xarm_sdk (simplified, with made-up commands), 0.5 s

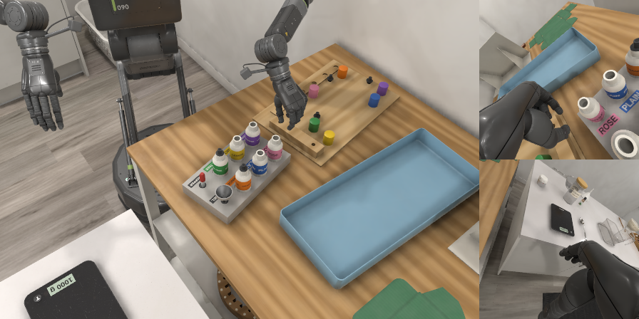R 518 -220 317, 0 0 -100, 100 0 0, 96, tips 15 -12 123, 21 106 124, 4 106 125, -13 107 122, -28 104 102. L 528 378 148, 1 0 -100, -92 -40 -1, 10, tips 15 -29 124, 15 -65 126, 7 -43 73, -10 -41 66, -22 -40 59. Base. Camera 1396 43 1081, -62 14 -77, 22 98 0
right.set_servo_cartesian([518.3, -220.1, 316.7, -179.9, 0.0, 90.0])
right.set_gripper_position(850)
right.move_thumb(15.0, -12.0, 123.1)
right.move_index(21.1, 105.6, 124.2)
right.move_middle(4.0, 106.3, 125.3)
right.move_ring(-12.5, 106.7, 121.6)
right.move_little(-28.1, 104.4, 102.2)
left.set_servo_cartesian([528.2, 378.5, 147.6, -179.2, -0.3, -66.3])
left.set_gripper_position(92)
left.move_thumb(15.1, -28.9, 124.0)
left.move_index(15.2, -65.4, 125.5)
left.move_middle(6.7, -43.2, 73.3)
left.move_ring(-9.9, -40.6, 66.0)
left.move_little(-21.5, -39.6, 58.6)
base.move(0.0, 0.0, 0.0)

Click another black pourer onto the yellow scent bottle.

right.set_servo_cartesian([518.3, -219.8, 316.6, -179.8, -0.1, 90.0])
left.set_servo_cartesian([452.1, 473.4, 110.5, -180.1, 0.2, -59.5])
left.set_gripper_position(91)
left.move_thumb(15.3, -29.0, 124.0)
left.move_index(14.6, -65.6, 125.4)
left.move_middle(6.2, -43.3, 73.9)
left.move_ring(-10.0, -40.6, 65.7)
left.move_little(-21.4, -38.6, 59.7)
base.move(0.0, 0.1, 0.0)
